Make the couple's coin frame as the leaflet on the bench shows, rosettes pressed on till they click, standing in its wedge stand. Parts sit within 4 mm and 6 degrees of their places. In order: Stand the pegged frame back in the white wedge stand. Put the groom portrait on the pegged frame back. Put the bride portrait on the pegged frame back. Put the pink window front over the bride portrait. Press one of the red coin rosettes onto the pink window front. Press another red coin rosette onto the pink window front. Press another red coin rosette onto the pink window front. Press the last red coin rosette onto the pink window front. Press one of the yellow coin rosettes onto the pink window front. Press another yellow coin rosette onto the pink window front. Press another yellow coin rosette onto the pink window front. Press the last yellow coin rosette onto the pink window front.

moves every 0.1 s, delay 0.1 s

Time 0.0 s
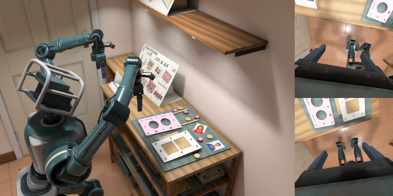C534 R484697533499600499539500408110e471656460 L433691603501600500539500408110e362658601

hold
R500499500 L500498500
R500495500e500494500 L500494500e500494500
R500489500e500488500 L500489500e500488500
R500483500e500482500 L500484500e500483501
R500479500e500480500 L500479500e500480500
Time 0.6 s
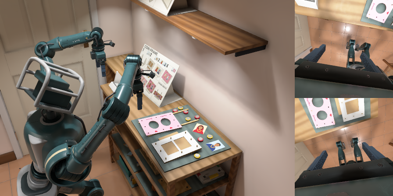C534 R484694533499600499539500408110e471653460 L433687603501600500539500408110e362656601

R500474500e499478501 L500474500e501477499
R500473500e499478501 L500474500e501477498
R500475500e499478501 L500476500e500477499
R500479500e500479500 L500479500e500479500
R500480500e500479500 L500479500e500479500
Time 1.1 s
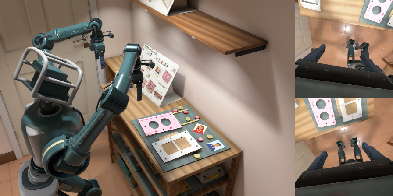C534 R484681533499600499539500408110e471642461 L433674603501600500539500408110e362644601

R500480500e500479500 L500480500e500479501
R500479500e500479500 L500479500e500479500
R500480500e501480500 L500480500e500480500
R500479500e500480500 L500479500e500479500
R500478500e500479500 L500479500e500479500
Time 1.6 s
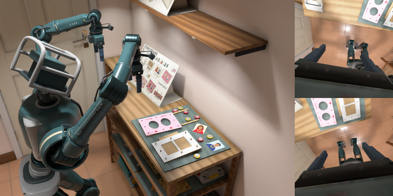C534 R484670533499600499539500408110e471631461 L433663603501600500539500408110e362633601

R500480500e500479500 L500480500e500479500
R500481500e500479500 L500480500e500480500
R500480500e500479500 L500480500e500480500
R500479500e500479500 L500479500e500479500
R500479500e500479500 L500479500e500479500
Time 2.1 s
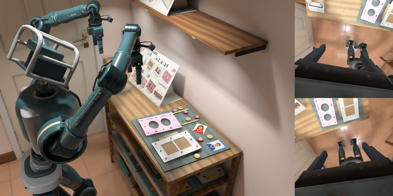C534 R484659533499600499539500408110e471620461 L433653603501600500539500408110e362622601

R500479500e500479500 L500479500e500479500
R500480500e500479500 L500480500e500479500
R500481500e501479499 L500481500e500480501
R500485500e502480499 L500485500e499481502
R500490500e502486499 L500490500e499487502
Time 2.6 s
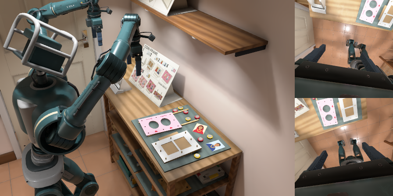C534 R484648533499600499539500408110e471609461 L433642603501600500539500408110e362611601

Re501493499 Le499494501
hold
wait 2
R500499500
hold
R500500501
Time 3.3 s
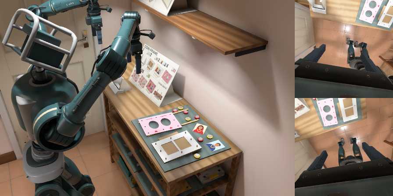C534 R484647533499600499539500408110e471606460 L433640603501600500539500408110e362608602

R499501503501502500500
R498502505502504501500
R498502508504505501500
R497503511505507502500
R495504514506509502500
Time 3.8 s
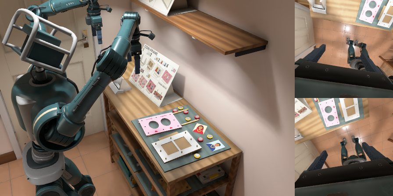C534 R483648536498600503534504406110e472606461 L433640603501600500539500408110e362608601

R494505516507511503500e498499500
R494505519509513504500e498498500
R493505521510515505500e499499500
R492505524510518506500e500500501
R491504525511520508500e500500501
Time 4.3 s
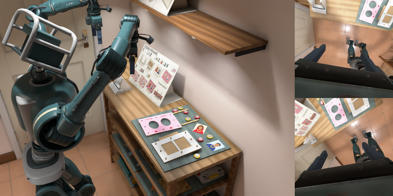C534 R480650545494598519510519402110e471606461 L433640603501600500539500408110e362608601

R491504527512521510500e500500501
R491502529513523512500
R490501530513524514500
R490500531513526516500
R491498532513528518500
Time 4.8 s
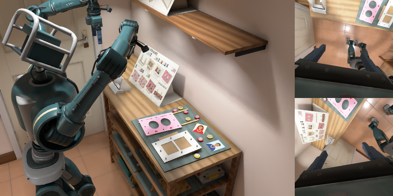C534 R474652560487589543465536414110e471606462 L433640603501600500539500408110e362608601

R492496532514529521500
R494494531514530524500
R497492530515531527500
R499491529515531529500
R502489527515531531500
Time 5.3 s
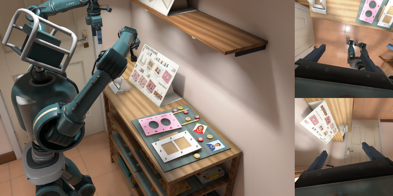C534 R471649576484569570414525456110e471606463 L433640603501600500539500408110e362608601

R506488525515532534500
R510487522516531536500
R514487519517531538500
R518488516518530539500
R521490512519530541500
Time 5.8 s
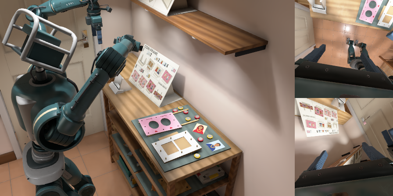C534 R476643588496540592406467510110e470606464 L433640603501600500539500408110e362608601

R525492508521530542500e501503506
R529495503523530542500e499502507
R531499498524529541500e498502509
R533503491525528539500e499503510
R535506485527527537500e499503510
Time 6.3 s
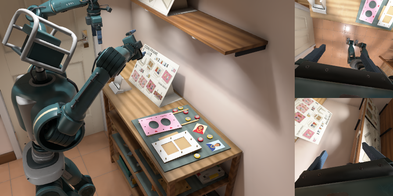C534 R490641591529512595468408521110e470607468 L433640603501600500539500408110e362608601

R536508478529527534500e499504510
R534510472529527530500e498504510
R532513466530527528500e498504511
R528517465532526527500e500506513
R522527470533525529500e505514518
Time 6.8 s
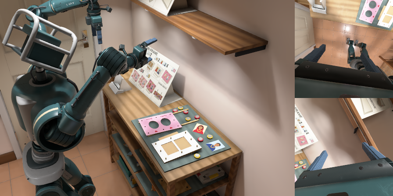C534 R508646577570496572525408471110e470609472 L433640603501600500539500408110e362608601

R512543485532522533500e511526524
R500557503529518537500e515536528
R490563514524515538500e516542528
R485562516520513536500e514543525
R481560514518514535500e511542521
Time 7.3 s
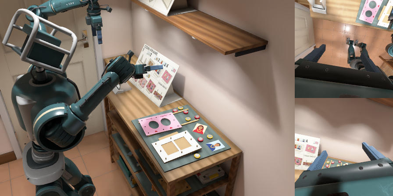C534 R510672575587519545549460422110e476623484 L433640603501600500539500408110e362608601

R478558511516515533500e507540519
R478554507514516531500
R481549500511518528500
R488544492508520524500
R496540483505523519500
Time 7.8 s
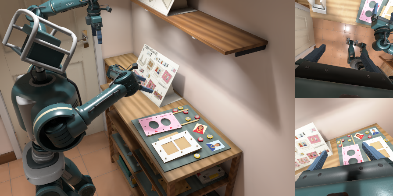C534 R499700578577558528530507405110e480644494 L433640603501600500539500408110e362608601

R504536474502525515500e506531501
R509532467499525511500e507530498
R512528464497524507500e507528495
R511522466495521504500e505521494
R508518469495518503500e504517496
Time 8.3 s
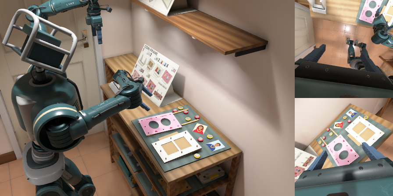C534 R502717563568573496485509402110e483660494 L433640603501600500539500408110e362608601

R506515473495515503500e503515496
R504512477496512502500e503511496
R503509482497509501500e502510498
R502505488498506500500
R501503493498504500500
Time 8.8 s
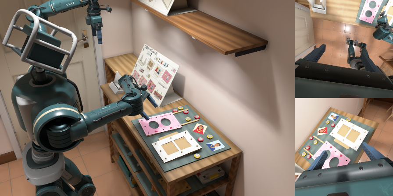C534 R505724551562574476462501407110e484667492 L433640603501600500539500408110e362608601

hold
hold
hold
B501501502
B503502509
B507505520
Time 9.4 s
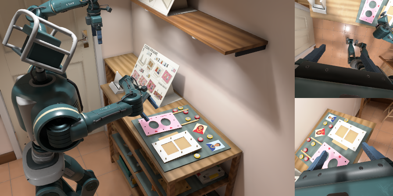C534 R505725550562574473460500408110e484668492 L433640603501600500539500408110e362608601

B512508532
B516512542
B519515552
B522517560
R500500500 B524519568
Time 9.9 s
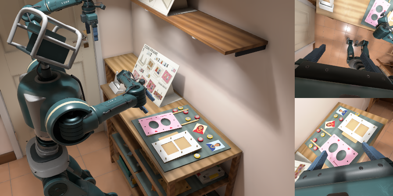C534 R501725571564574481472500404110e488668511 L423640614501600501550500414110e352608604

B526521574
B528522578
B529523582
B528523581
B528523582
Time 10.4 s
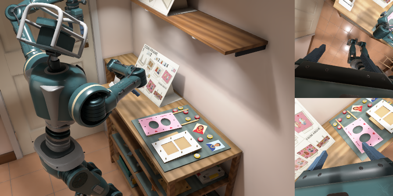C534 R484725614567574499499500400110e487668553 L396640636501600500572500430110e331608606

B528522578
B527521574
B525520570
B522517563
B519515554
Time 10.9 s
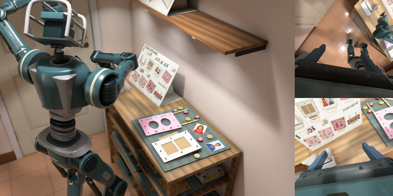C534 R454725652565574518527500404110e474668594 L364640649500600501588500453110e309608603

B516512543
B512509534
B508506523
B504503511
hold
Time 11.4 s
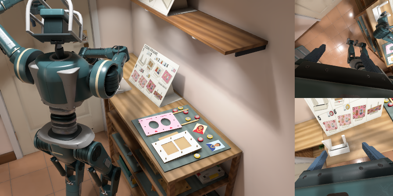C534 R433725669561574527541500409110e462668614 L345640652500600501594500467110e298608598

hold
hold
hold
hold
hold
